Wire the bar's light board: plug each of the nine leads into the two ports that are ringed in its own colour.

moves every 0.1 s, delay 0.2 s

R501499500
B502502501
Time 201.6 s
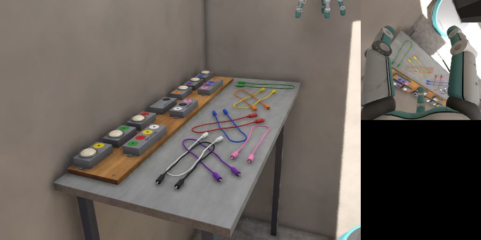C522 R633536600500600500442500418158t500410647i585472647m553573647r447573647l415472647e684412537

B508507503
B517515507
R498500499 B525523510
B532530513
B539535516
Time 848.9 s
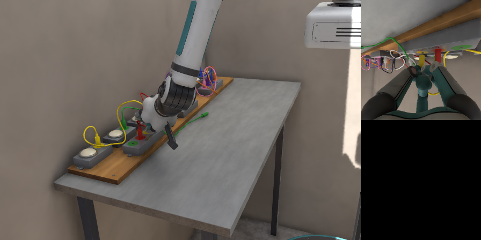C522 R473597487463558573425435513023t500523610i493506629m501512643r516483583l491500644e540470460

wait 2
R501500501
R501499502
R501498502
R502496502
R502495501
R502494501
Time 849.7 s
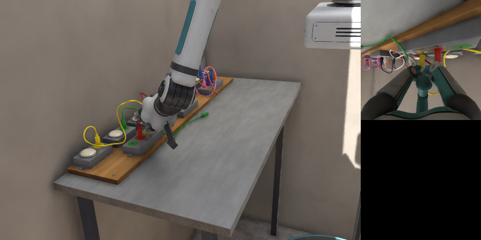C522 R473597487463558573425435514023t500523610i493506629m502511643r516483583l492499644e540470460

R501492500
R501490500
hold
hold
R501499501
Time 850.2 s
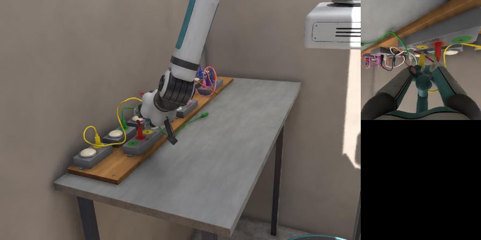C522 R473593487463558573425435514022t500523611i493506628m502511643r516482582l492499644e541467460

hold
hold
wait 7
R501500501
R501501502500499498500
R500501503500498497500
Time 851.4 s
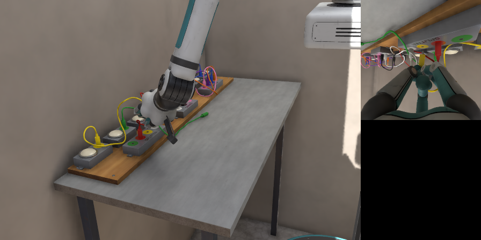C522 R473593487463558573425435514022t500523610i493506629m502511643r516482583l492499644e541467460

R499502503501497497500
R499502503501497496500
R499503502500497496500
R499502502500497497500
R500502502500498498500
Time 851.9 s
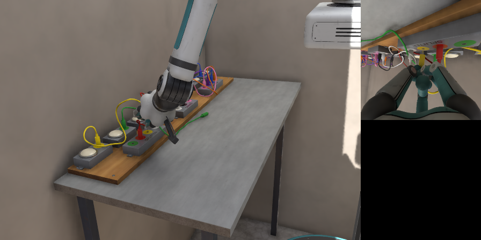C522 R472595488464560572420440510022t500523611i493506628m502511643r516482582l492499644e540468461

R500501502500499499500
R501502501500500499500
R501503501
R502504501
R502504501
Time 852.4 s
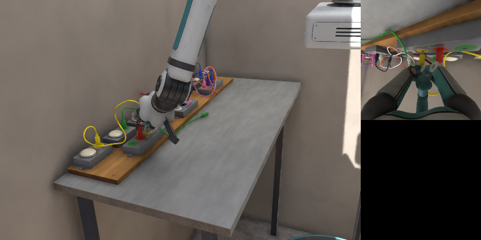C522 R471597489464561571418443508023t500523611i493506629m502511643r516482582l492499644e539468462

hold
hold
hold
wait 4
R502500501500503500500
R502499501500506500500
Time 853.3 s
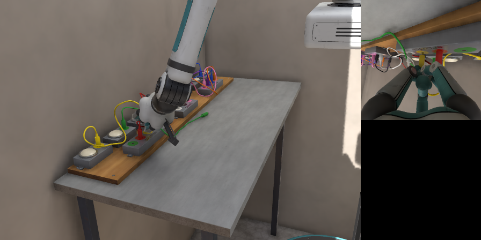C522 R471597489464561571419442508023t500523611i493506628m501512643r516482582l491500644e539470462

R501499501500508499500
R501499501499509499500
R501500501498508499500
R501501501498507499500
R501502501
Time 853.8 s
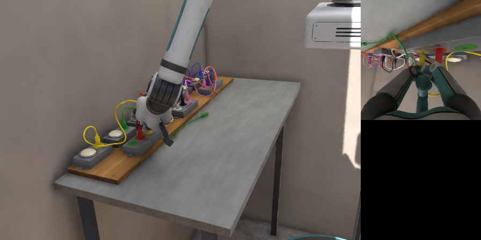C522 R471597489473562574420443518023t500524610i493506629m501512643r516482582l491499644e539471462

R502503501499502499500
hold
R502502501
R502502501500500500500
hold
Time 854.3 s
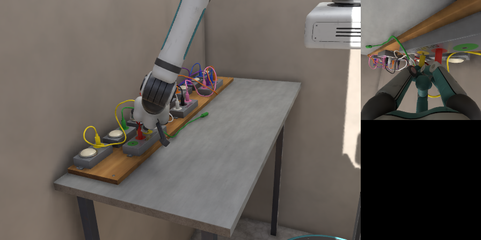C522 R471598489478563574420444523024t500523611i493506628m500513643r516482582l491500644e538473462

hold
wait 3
R502503501
R502505500
R502506500
R502506500
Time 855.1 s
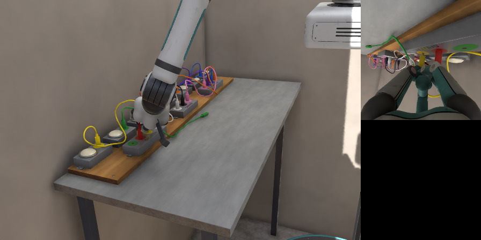C522 R471598489477563574420444523024t500523611i493506628m500513643r516482582l491500644e538473462

hold
hold
hold
hold
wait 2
R502501502
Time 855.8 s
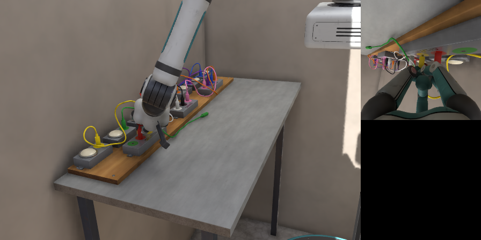C522 R471599488477563575420444523025t500523611i493506628m498515643r516482582l489502644e538474462

R501499502
R500498502
R501498501
R501498501
hold
hold
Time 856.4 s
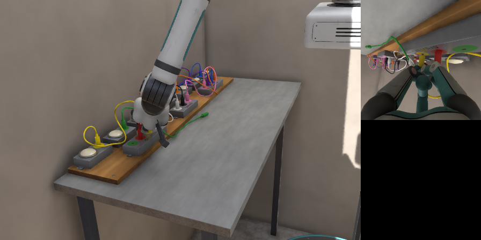C522 R471598489478563574420444523024t500524610i493506629m500512643r516482582l491500644e538473462

hold
Rt500499505i494498494m505507500l492497500
hold
Rt500499502i493499493l492498500
Rm504503502l496499502
Rt500499500m503497502l501500502
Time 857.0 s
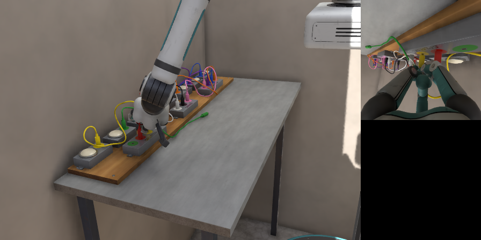C522 R471598489478563574420445523026t500523614i494504631m504516642r516482584l485496644e538473462

Rm501494502l503500502
Rt500500501m500494501
Rt500500502m500496502l502500501
hold
Rt500500502
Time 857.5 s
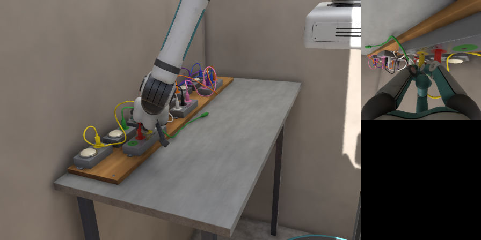C522 R471598489478563574420445523025t500522614i494504631m508513646r516482583l486496646e538473462

hold
Rl500499500
Rt500500499
hold
R502499501499501501500
R501498501498502503500
R501497502497503504500t500500501
R501497502497504504500
R501497502497505505500t500500501m500499499
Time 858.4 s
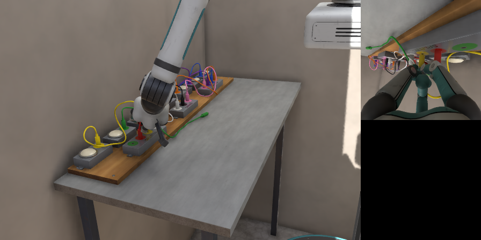C522 R471598489478564574422443525025t500522614i494504631m508513647r516482584l487496646e538472463

R500497502497504504500t500500502
R500497502498503503500
hold
hold
Rt500500499
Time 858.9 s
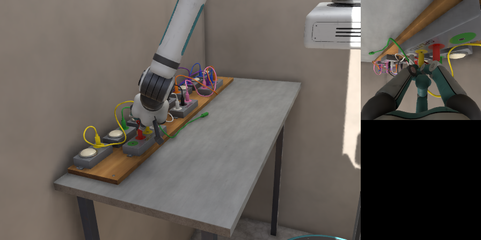C522 R471597490478566572428440534024t500522616i494503631m508511646r516482583l487495646e538471464

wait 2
Rt500503494i490502488m491487490l515505490
Rt500503495
Rm491488491l514505491
Ri490501488m491488489l515507489
R501499500499500500500m490488489
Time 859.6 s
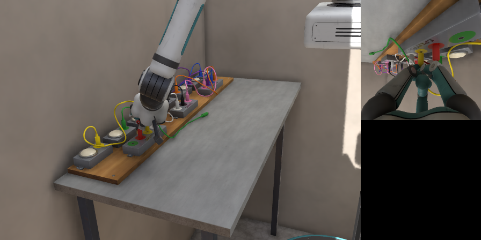C522 R471597490478566572428439534021t500523612i494504630m505507643r516482583l492496644e538471464

hold
Rl514508489
Rt500502496
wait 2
R502501500501500501500
R502503500502500501500
R502505500
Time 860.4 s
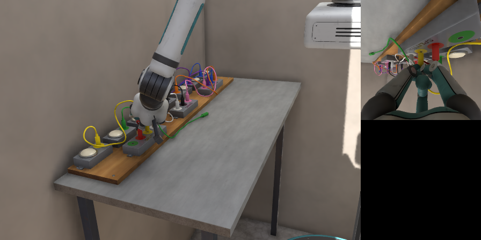C522 R470597490478566572428440534020t500523611i493504629m506506643r516482583l492496643e538471464

R501506500
hold
R502504501t500503498i491501489
Rt500502498
Rt500502497
